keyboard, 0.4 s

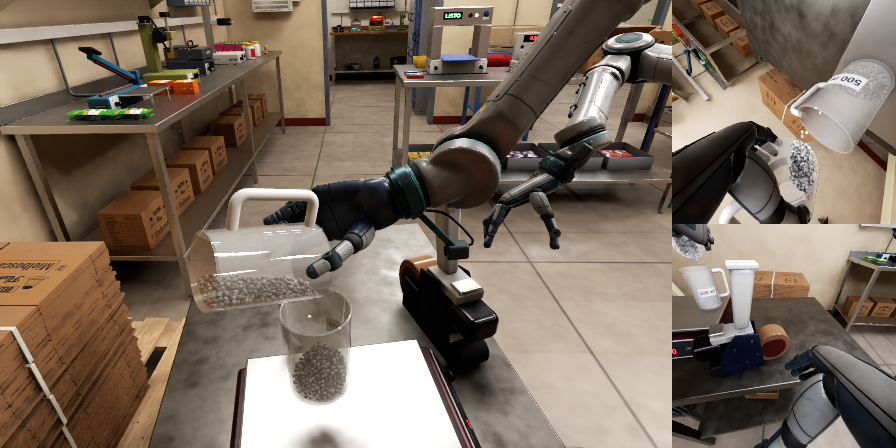R 338 398 646, -5 84 -54, -92 18 36, 93, tips 15 -10 122, 21 103 119, 4 105 123, -13 105 119, -28 102 98. L -51 251 372, -70 20 -69, 62 -33 -72, 81, tips 15 -4 123, 21 -103 118, 4 -97 123, -13 -93 120, -28 -96 101. Camera 1265, -1 48 88, 100 2 0

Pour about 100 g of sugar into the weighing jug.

L> d2 r1 w1 k1 j1 x15 ring 0 -1 -1
